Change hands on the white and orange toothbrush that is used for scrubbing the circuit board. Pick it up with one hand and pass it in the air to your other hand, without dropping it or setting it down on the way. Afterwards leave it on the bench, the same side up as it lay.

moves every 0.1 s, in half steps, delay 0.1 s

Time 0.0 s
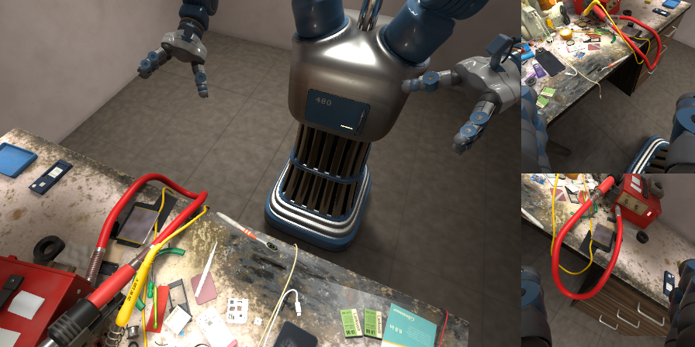C554 R445611396474547415408461506115t500428616i515570617m485570617e473512461 L574591345417549473466495594115t500572616i515429617m485429617e632501403

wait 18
R502500498
R513506483503498504500t500505500i500494500m500494500
R525514464506496507500t500511500i500488500m500488500
R541522442510494510500t500511500
R552528424515494513500t500510499i500490499m500490499
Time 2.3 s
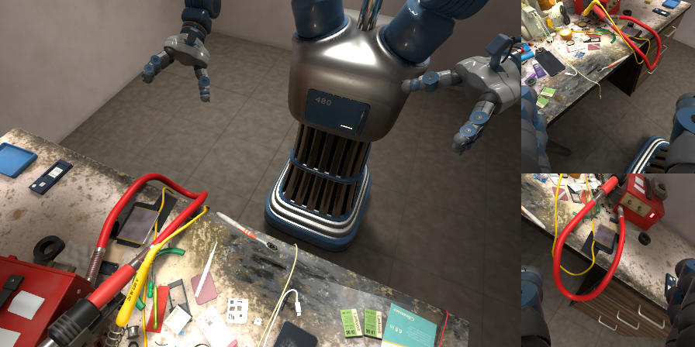C554 R448613391474548416410457503106t500435617i515563618m485563618e473514455 L574591345417549473466495594115t500572616i515429617m485429617e632501403

R558532414520492516500t500510499i500490499m500490499
R558534416524488517500t500511500i500489500m500489500
R549526433524488515500t500511499i500488498m500488498
R537520451521492512500t500512497i500488496m500488496e555494423
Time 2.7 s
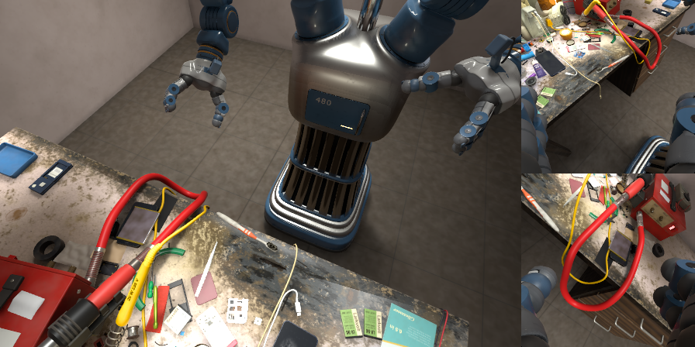C554 R461621373474558422416447489083t500446616i515552617m485552617e477516438 L574591345417549473466495594115t500572616i515429617m485429617e632501403

R530516459519492510500t500512495i500488494m500488494e587490406
R531516455519490512500t500513492i500487493m500487493e606494402
R542522438528486515500t500512494i500487495m500487495e627504402
R552528424539480518500t500511496i500488497m500488497e640516407
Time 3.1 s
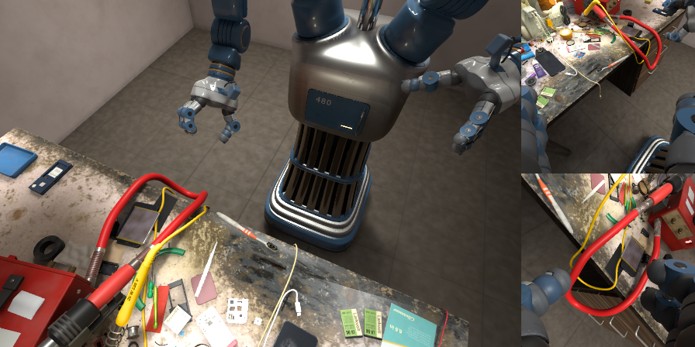C554 R468625363474567430422443474055t500460611i515538611m485538611e499515417 L574591345417549472466495594115t500572616i515429617m485429617e632501403

R558536416541478518500t500511498i500489499m500489499e630532418
R560544416538478517500t500510499i500494499m500494499e602546430
R557552421535480513500t500506500i500494500m500494500e569556441
R553558423532482508500t500501499i500499499m500499499e533560450
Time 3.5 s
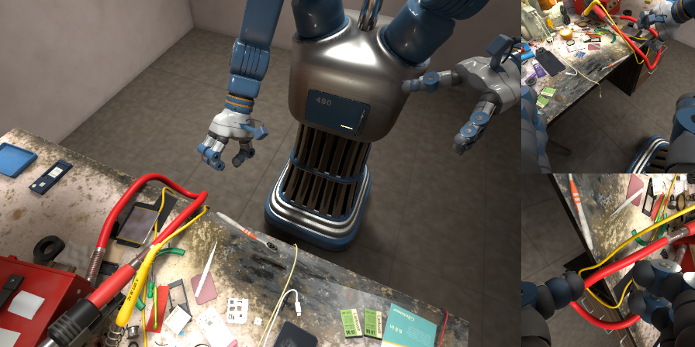C554 R480634344474582448436445446033t500472608i515527610m485527610e521524401 L574591345417549473466495594115t500572616i515429617m485429617e632501403

R549560431526484507500t500504498i500495499m500495499
R542556438522486506500t500501500i500499500m500499500
R534546450517490503500t500504499i500497499m500497499
R525534464513492501500t500506497i500496498m500496498
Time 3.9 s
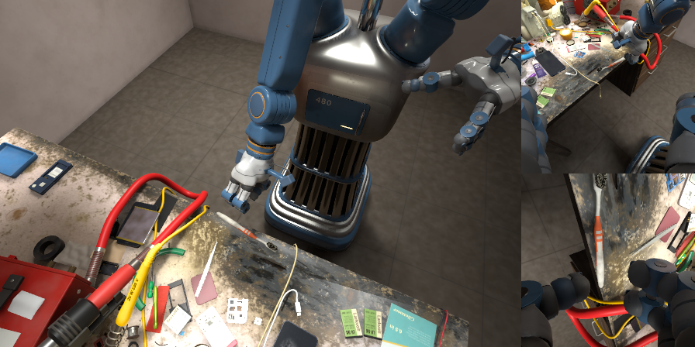C554 R491646329475589462446455429027t500474607i515524609m485524609e518537393 L574591345417549473466495594115t500572616i515429617m485429617e632501403

R516520480t500500501i500500501m500500501
R507506492502498500500i500501501m500501501
Rt500497502
hold
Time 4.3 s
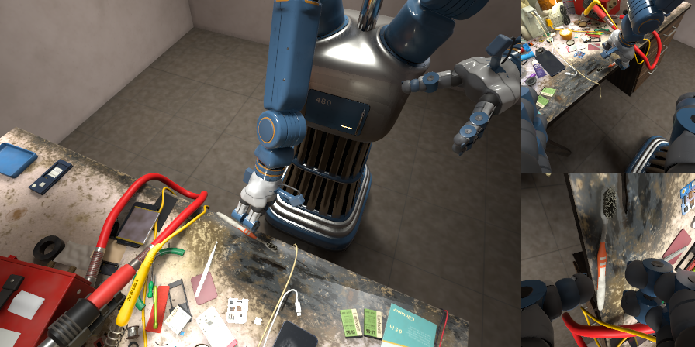C554 R493650326476591466448458426025t500476607i515523609m485523609e516541392 L574591345417549473466495594115t500572616i515429617m485429617e632501403

R498500500t500501500i500499500m500499500
R492508493
R485518487t500501500e494524489
R478534484t500501499e491538486
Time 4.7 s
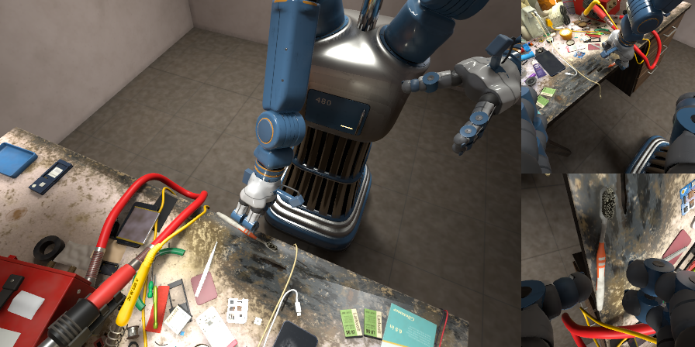C554 R492651324476591465448458426025t500476608i515523609m485523609e515543391 L574591345417549473466495594115t500572616i515429617m485429617e632501403

R478544482t500501500e486550482
R485544489e491544486
R495536495e500532490
R500528500e502524491
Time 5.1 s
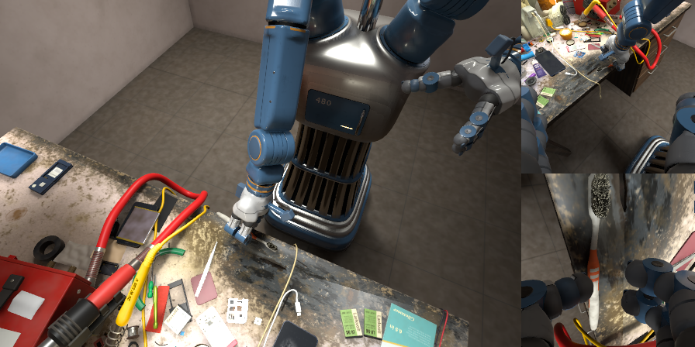C554 R489660321476591466448458425024t500477608i515523609m485523609e513552388 L573591345417549473466495594115t500572616i515429617m485429617e632501403

R502520502e503518493
R500510500t500499500e503512495
Rt500498501e502508498
Rt500497502
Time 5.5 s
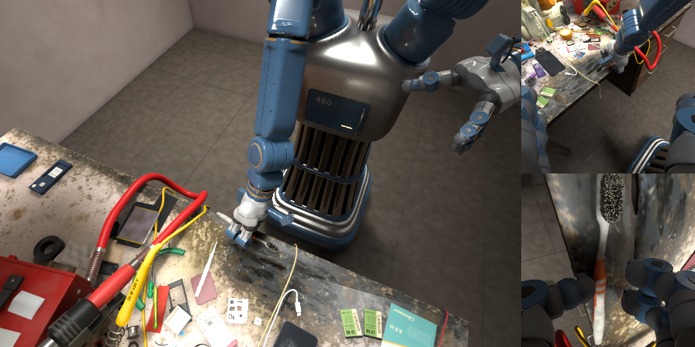C554 R489663321476591465448458426022t500478606i515523609m485523609e513554387 L574591346417549473466495594115t500572616i515429617m485429617e632501403

hold
Rt500499502i500499500m500499500
R500512500t500503502i500495500m500495500
R500516500
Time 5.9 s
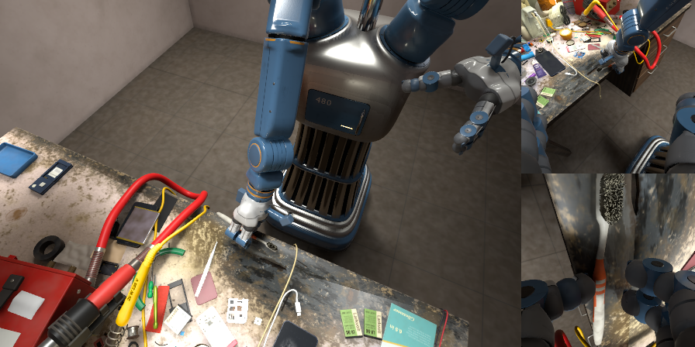C554 R489664321476591465448458425020t500480606i515522609m485522609e513554387 L574591345417549473466495594115t500572616i515429617m485429617e632501403

R498516500t500502502i500495500m500495500
Rt500502503i500495500m500495500
Rt500501503i500495500m500495500
Rt500501503i500495500m500495500
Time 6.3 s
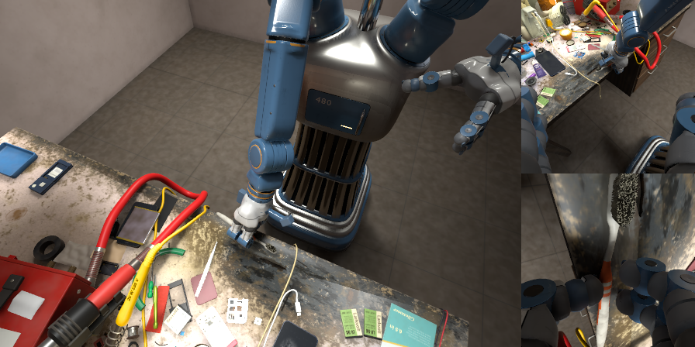C554 R489665322477591466448458425008t500486605i515517610m485517610e513555387 L574591345417549473466495594115t500572616i515429617m485429617e632501403

Rt500501503i500494502m500494502
Rt500502502i500493502m500493502
Ri500493501m500493501
Rt500498502i500493500m500500499
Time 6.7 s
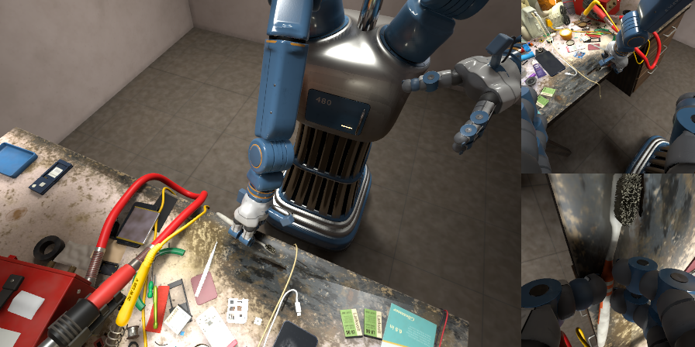C554 R489664321476591465448458426001t500487607i515511612m485512612e513555387 L574591346417549473466495594115t500572616i515429617m485429617e632501403

Rt500499500i500499498m500499498
R498512502500502500500t500501499i500498497m500498498
R498506502i500499497
R498498500
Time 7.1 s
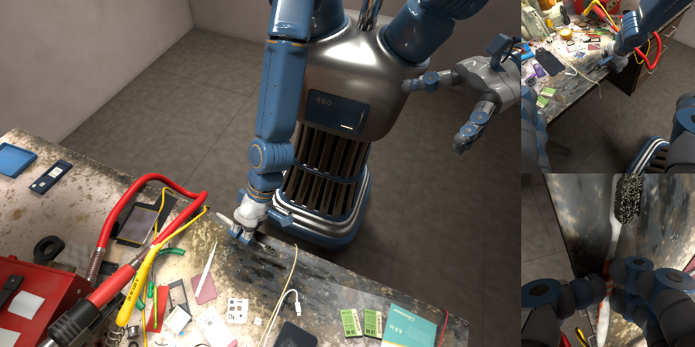C554 R489664321476591465448458426001t500487606i516510611m485512611e513555387 L574591345417549473466495594115t500572616i515429617m485429617e632501403

R498488502
R501480504
R503470504t500502499i499500500m500497498
R503462504
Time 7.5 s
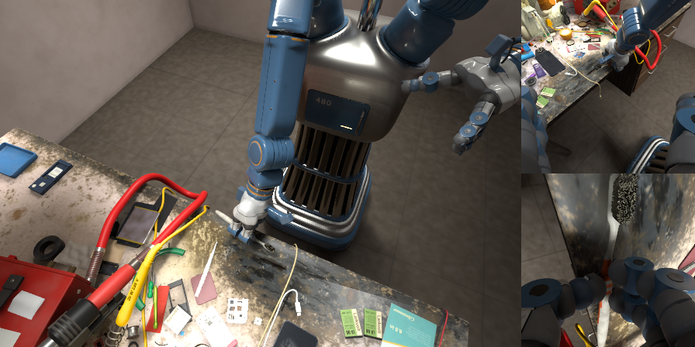C554 R489660322476591465448458426001t500487607i516510610m485511611e513551388 L574591345417549473466495594115t500572616i515429617m485429617e632501403

R503462505
R503464505
R503476504i500499500
R500490502
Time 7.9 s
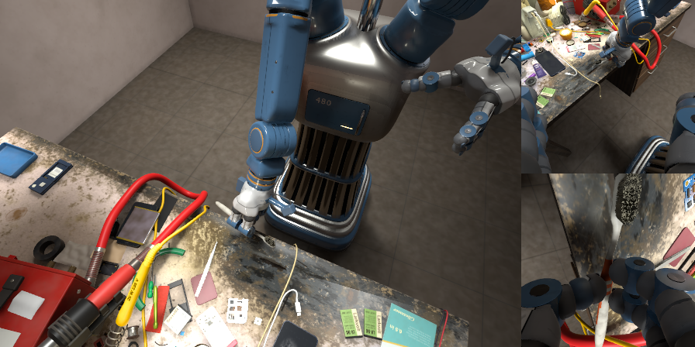C554 R489653323476591465448458426001t500487607i515510611m484511611e513545391 L574591345417549473466495594115t500572616i515429617m485429617e632501403

hold
hold
R507484492496522491500 L495504495506494501500t500499500i500502500m500502500
R515468485491548477500i500498499m501497499e481488508 L491508488515486501500t500493500i500507500m500507500
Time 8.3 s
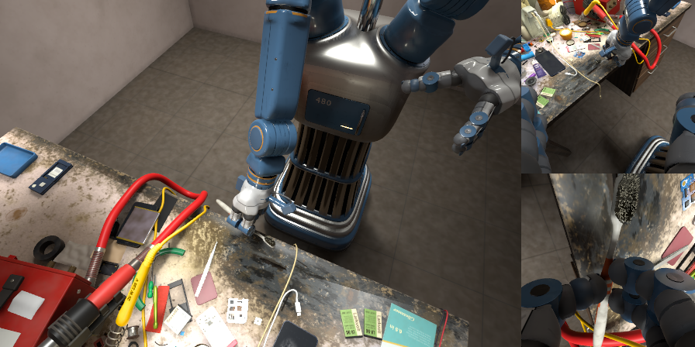C554 R490652322476591466442458430000t500488607i515510611m484511611e512544391 L573591345418549472464493593115t500572616i515430617m485430617e632502403

R521458475485566468500e472486512 L484514481521478502500t500488500i500512500m500512500
R521456473484580464500e474490512 L478520474527472503500t500488500i500511500m500511500
R521458475484586462500e479494508 L473526467533464503500t500489499i500511499m500511499
R520468479484588462500m501497498e480500504 L469528461538456504500t500489500i500511500m500511500
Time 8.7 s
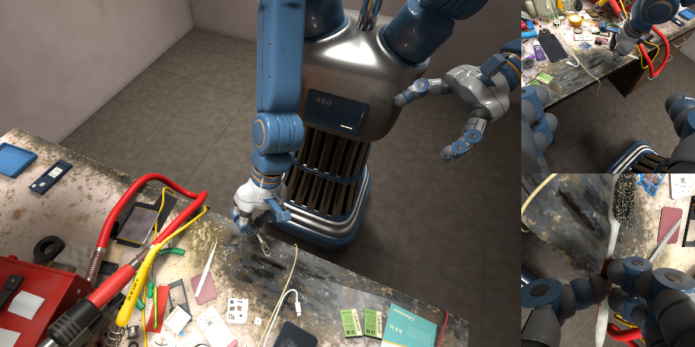C554 R494643317481593468406473479000t500488607i516508610m485511612e507542393 L569596339423554466446475580095t500560616i515442618m485442618e630503397

R517478482486590464500e482506502 L467530460539452508500t500489500i500511500m500511500
R513486483486590464500i499500500e487510499 L467530460537452509500t500488498i500512498m500512498
R513492485486590464500e489512498 L467532460537452509500t500489496i500511496m500511496
R512494487489590466500e491514498 L467532460535450511500t500488494i500512494m500512494
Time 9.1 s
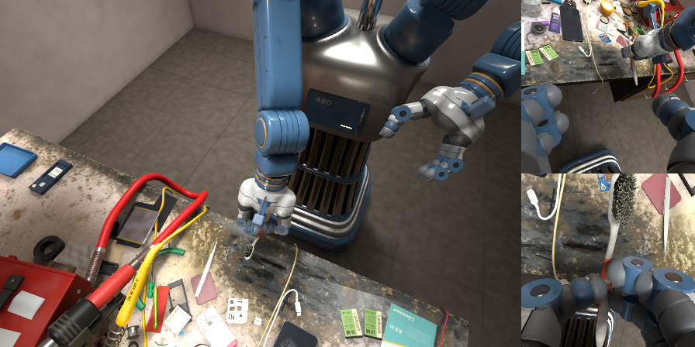C554 R498639313485594470411501546000t500488607i515508610m485511612e504544393 L561603330434561457425452546070t500547615i515455616m485455616e624506388

R510496490489590468500e491514498 L465530460531448514500t500488493i500512493m500512493
R510500490489590468500e489516496 L467530458530448514500t500488495i500512495m500512495
R510502490491590467500e491518496 L465532458530448514500t500489497i500512497m500512497
R510502490491592467500e495518495 L464534456528446517500t500489499i500511499m500511499e411514476
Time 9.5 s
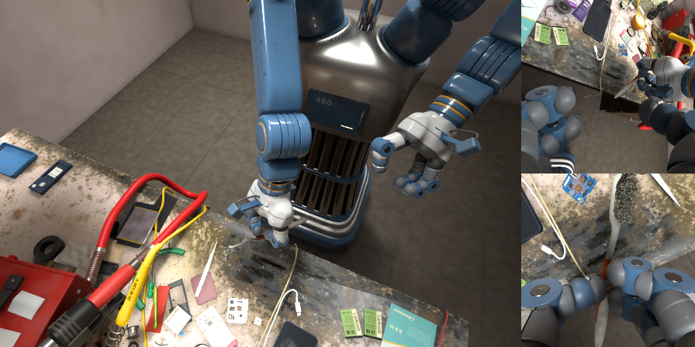C554 R500639311489595471463523590000t500488607i515508610m485511612e502547392 L553610321446566448422437502044t500534609i515467610m485467610e612510380

R510502490493592467500i499500501m500496498e497518495 L462536457526444519500t500494499i500506499m500506499e392516484
R508500490493586469500e495518495 L456534458523444520500t500494499i500506499m500506499e372518496
R507500492495570477500e497514496 L453538459521446520500t500498499i500502499m500502499e355528508
R505500495496552482500t500502498e497510496 L447540460518450519500t500496498i500503499m500503499e354540516
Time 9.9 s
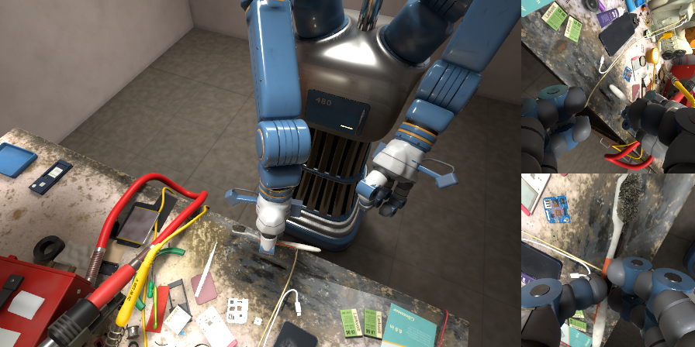C554 R502640308493596473528528592000t500488607i515508611m484510612e501551391 L544619311458570441440430460030t500527608i515474609m485474609e586514378

R504500499498528490500 L442540467513462516500t500498500i500502500m500502500e374548514
R502500502500510498500 L440540476509474514500t500497499i500502499m500502499e400552511
Rt500502499 L445540483504484511500t500493497i500506498m500506498e426552505
R500498500m501496497 L452538487503492505500t500499500i500501500m500501500e443548502
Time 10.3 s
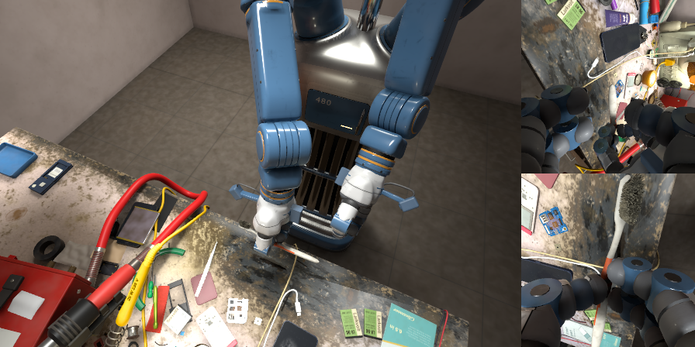C554 R502640308493596473541528587000t500488606i515509612m484511612e502551391 L531628305464570439458429443024t500524607i515477608m485477608e564525380

L461532488503496504500t500496498i500503499m500503499e455540501
L469528488500498502500t500502502i500500501m500500501e463538500
L478522490t500499500i500501500m500501500e471532500
L482516493t500502502i500499501m500499501
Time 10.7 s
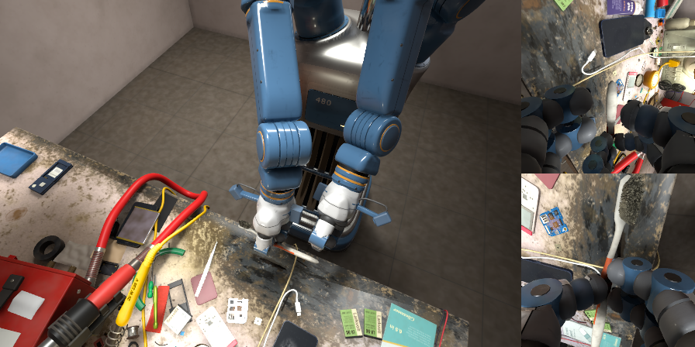C554 R502640308493596473541528587000t500488607i515509612m484511612e502551391 L524634302464570439461429441021t500522607i515478608m485479608e555533380

hold
hold
hold
L500500500
hold
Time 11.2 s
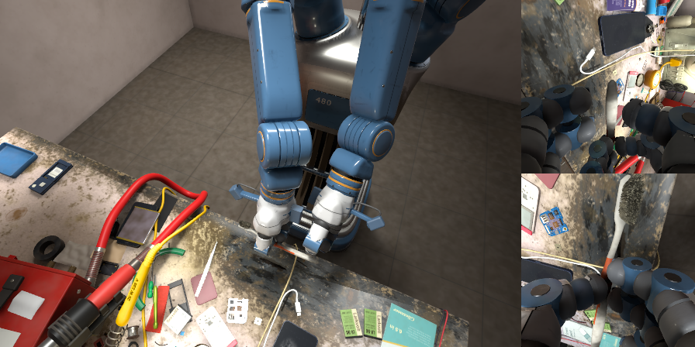C554 R502640308493596473541528587000t500488607i515509612m484511612e502551391 L523635302464570439461429442023t500523608i515478609m485478609e554535380

L497502496496502499500
L496504491493504497500e479518508
L496506489493504497500e477520509
L494508491496502499500e482520504
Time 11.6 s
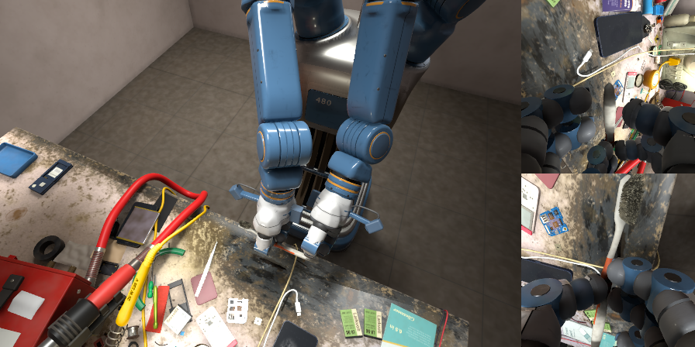C554 R502640308493596473541528587000t500488607i515509612m484511612e502551391 L522637300464569437458428445023t500523608i515478609m485478609e551538381

L494508491e486516503
L496508493e490514502
Le494508501
hold
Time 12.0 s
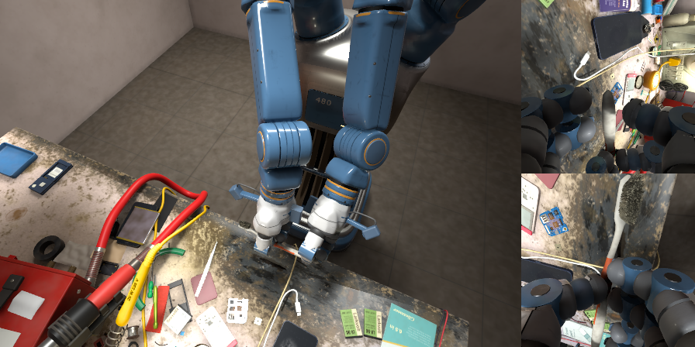C554 R502640308493596473541528587000t500488607i515509612m484511612e502551391 L521638299464568437458427446023t500523608i515478609m485478609e549541381

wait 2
Lt500497500i500502500m500502500
Lt500495500i500504500m500504500
Ri500499500m502495497 Lt500495500
Lt500495500i500505500m500505500
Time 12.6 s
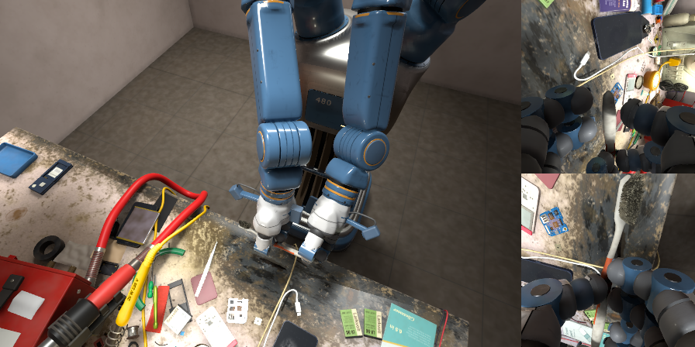C554 R502640308493596473541528587000t500488607i515509612m484511612e502551391 L521638299464568436458427446017t500520608i515480609m485480609e549541381

Lt500495500i500505500m500505500
Lt500495500i500505500m500505500
Lt500495500i500505500m500505500
Rt500501500i500499499 Lt500495500i500506502m500506502
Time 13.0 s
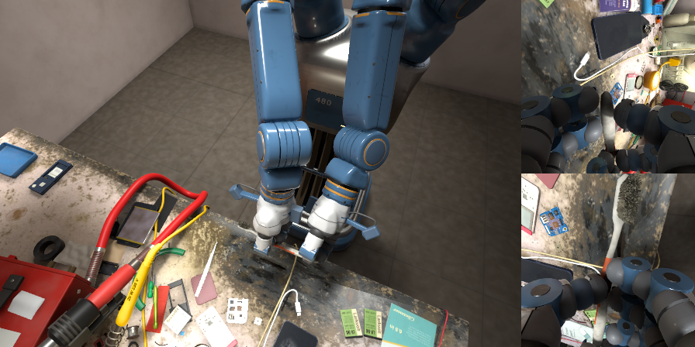C554 R502640308493596473541528587000t500488607i515508612m485510612e502551391 L521638299464568436458427446008t500515608i515485610m485485609e549541381

Lt500500499i500500499m500506503
Lt500499499i500501499m500501499
Lt500497498i500503497m500502497
Rt500503498i500499499 Lt500496498
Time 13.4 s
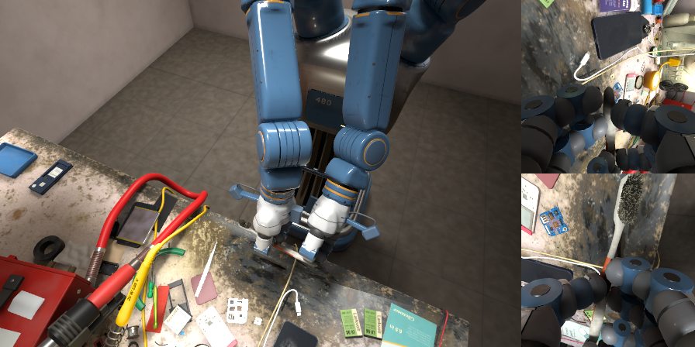C554 R502640308493596473541528587000t500487608i515507611m485510612e502551391 L521638299464568436458427446003t500513608i515487609m485489610e549541381

Lt500496500i500506502m500505501
Lt500501500i500502501m500500501
Lt500499499i500500499m500501499
Lt500498497i500500497m500502497
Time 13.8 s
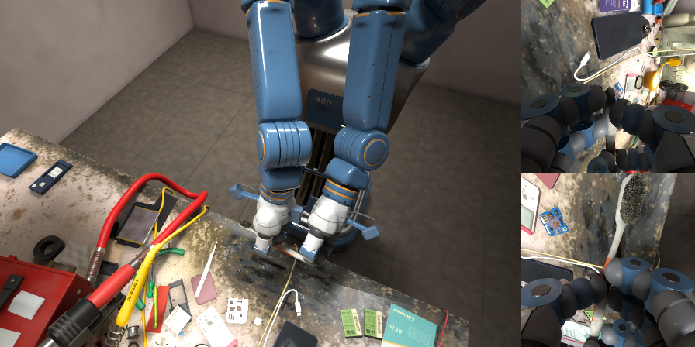C554 R502640308493596473541528587000t500488607i515507610m485510612e502551391 L521638299464568437458427446001t500513608i515489610m485489611e549541381

Lm500501498
Lt500497498m500503499
Li500502499
hold
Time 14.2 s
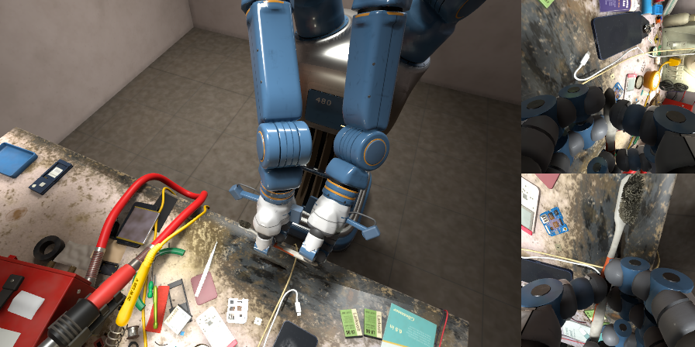C554 R502640308493596473541528587000t500488607i515507610m485510612e502551391 L521638299464568437458427446001t500513608i515488609m485489610e549541381

hold
Rt500501499m500498498 Lm500502499
Rt500499500m501500500
Ri500501500m500502498
Rt500498500i500502500m500503497
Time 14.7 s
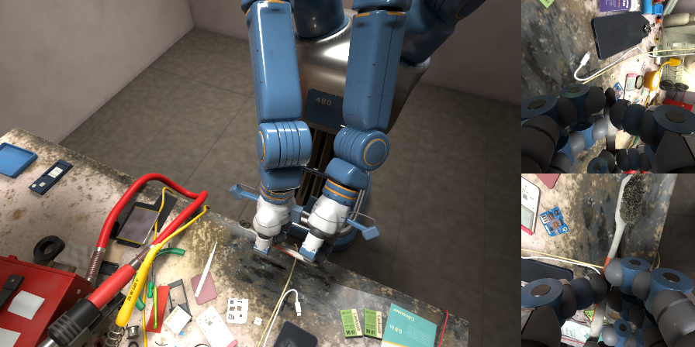C554 R502640308493596473541528587000t500487607i515507610m485510612e502551391 L521638299463568437458427446001t500513608i515489609m485489611e549541381

Rt500497500i500504498m500504498
Rt500496500i500505498m500505499
Rt500491501i500511499m500509500
Rt500491500i500512500m500510500
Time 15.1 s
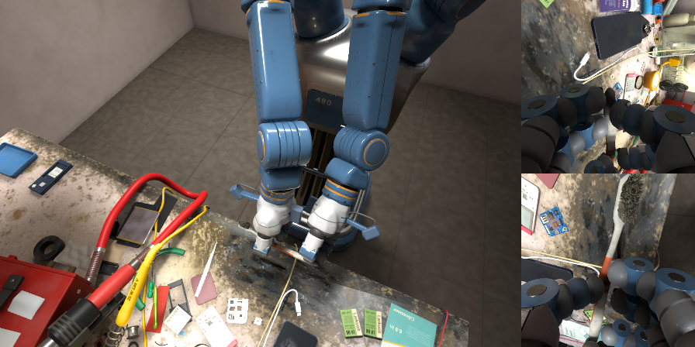C554 R502640308493596473541528587007t500483607i515511608m485515610e502551391 L521638299464568436458427446001t500513608i515489609m485489611e549541381

Ri500511501
Rt500496500i500508501
hold
hold
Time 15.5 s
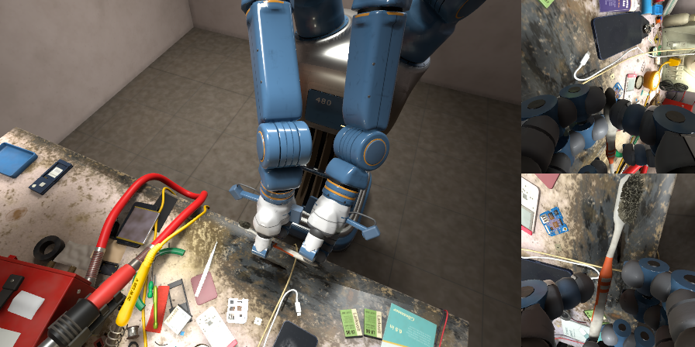C554 R502640308493596473541528587022t500477608i515521609m485522610e502551391 L521638299464568436458427446001t500513608i515489609m485489611e549541381

hold
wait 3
R497488507
R489470517
R478448533 L496502503504500499500
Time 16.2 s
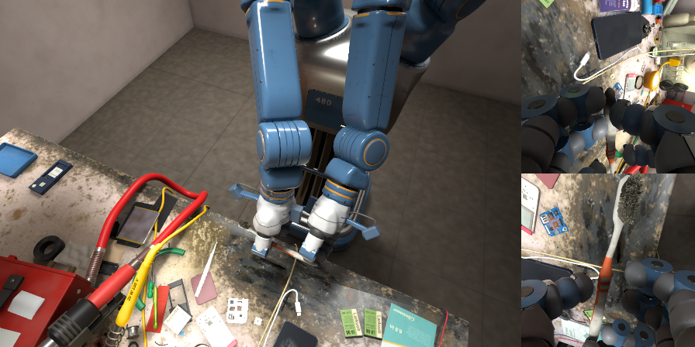C554 R502638309493596473541528587024t500476608i515522609m485523610e500548393 L521638298464568436458427446001t500513608i515489609m485489611e549541381

R468434552 L493504508509498496500
R461436569 L490510510519494492500
R454452583 L483520518528492488500
R453468589 L479522519536490484500
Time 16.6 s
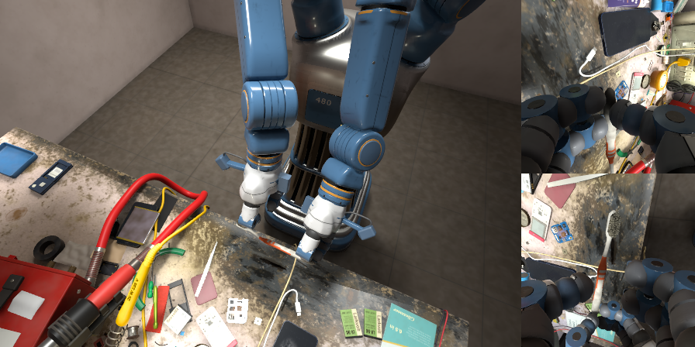C554 R494625321493596472541528587024t500476608i515522609m485523610e493532405 L519640300468576443457435437001t500513608i515489609m485489611e554539376

R455478587 L477522517539488482500e575520427
R458482584 L477524517541488481500
R460484582 L474530522543488481500
R463486575 L467540529541490483500e506590462
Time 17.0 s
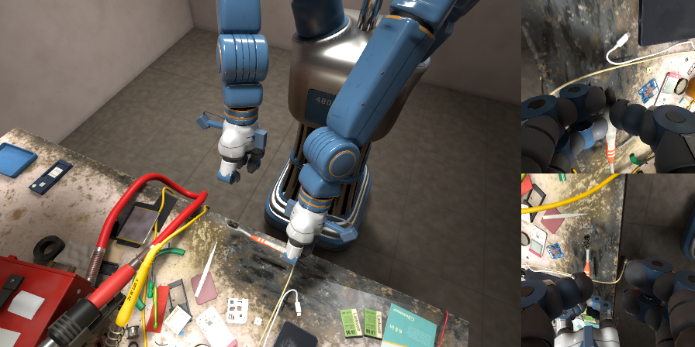C554 R484620340493596473541528587024t500476608i515522609m485523610e487521419 L514646304484593466457463418001t500513608i515489609m485489611e566549363

R471490557 L469544529531492490500e495588475
R483494536 L478542521517494494500e488566490
R493496518 L483536516e484542499
L484526512
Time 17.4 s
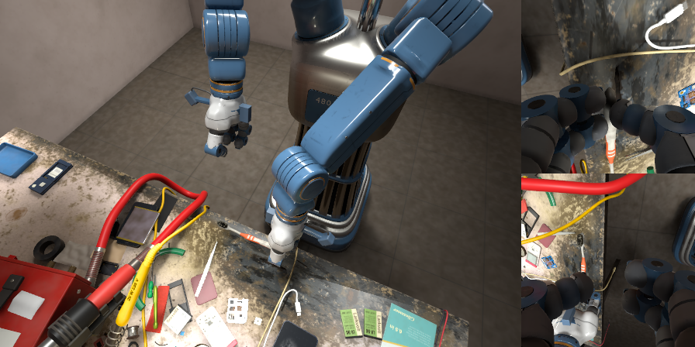C554 R479618351493596473541528587024t500476608i515522609m485523610e484517426 L508655309493598484459483410001t500513608i515489609m485489611e564563360

L491514508
hold
R502500500
hold
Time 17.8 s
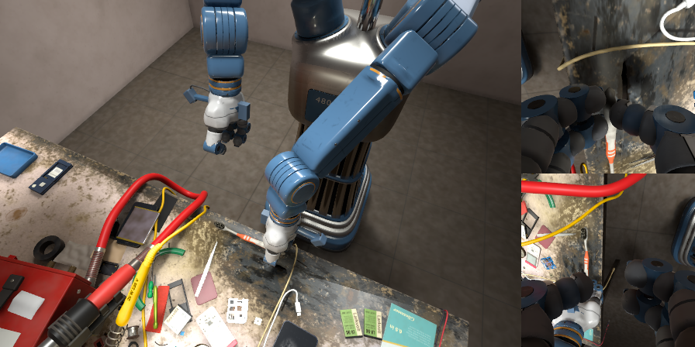C554 R479618351493596473541528587024t500476608i515522609m485523610e484517426 L506658310493598484459482410001t500513608i515489609m485489611e563565360

hold
L500504500503500504500
L500510500504498509500
L500516500507498513500t500496497i500501499m500501500
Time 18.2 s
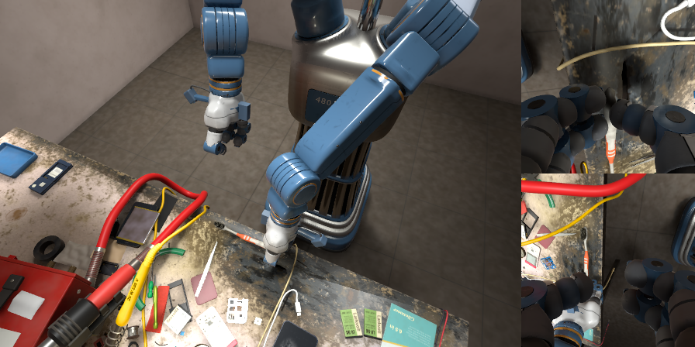C554 R479618351493596473541528587024t500476608i515522609m485523610e484517426 L506659310489598486460482410001t500513608i515489609m485489611e564566359

L502516502507498513500
L500518502504498511500e523520483
L502516500
L502514500501500504500
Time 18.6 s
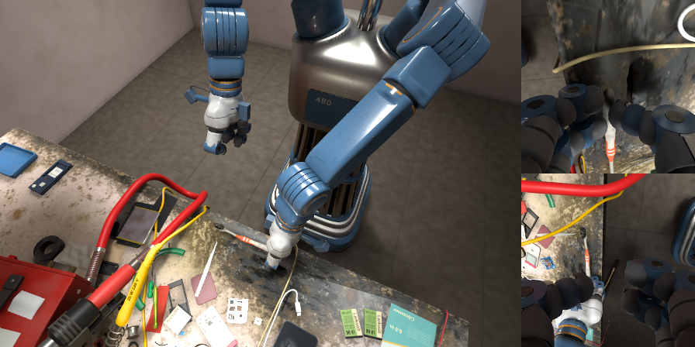C554 R479618351493596473541528587024t500476608i515522609m485523610e484517426 L506663310482598489463483409001t500512607i515488609m485488612e568569356

L498508502
L500504502
hold
hold
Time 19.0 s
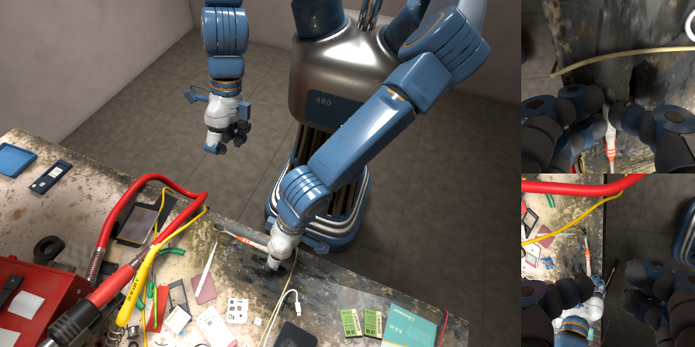C554 R479618351493596473541528587024t500476608i515522609m485523610e484517426 L506664310481598489463483409001t500512607i515488609m485488612e569570356

Lt500499499i500501499
Lt500499500i500500501m500500501
L500498500t500501500i500499500m500498498
Lt500502500i500498500m500497499
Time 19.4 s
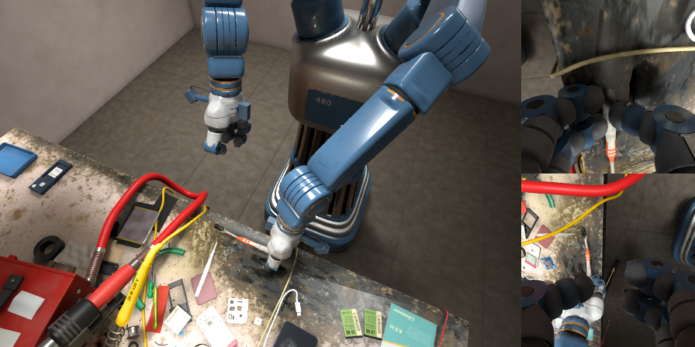C554 R479618351493596473541528587024t500476608i515522609m485523610e484517426 L506664310481598489463483409001t500512608i515488610m485488612e569570356

Lt500503500i500497500m500496498
L500496502t500507500i500493500m500493499
L500478502t500511500i500491500m500490499
L504456501m500492500
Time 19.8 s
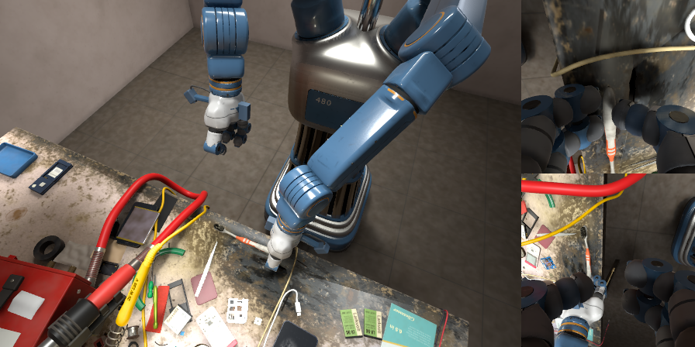C554 R479618351493596473541528587024t500476608i515522609m485523610e484517426 L506662310481598489463483409012t500517607i515483609m485483609e569568356

L511430506498500500500
L523412512494500501500m500497500
L543412520487500505500
L561424528481500508500
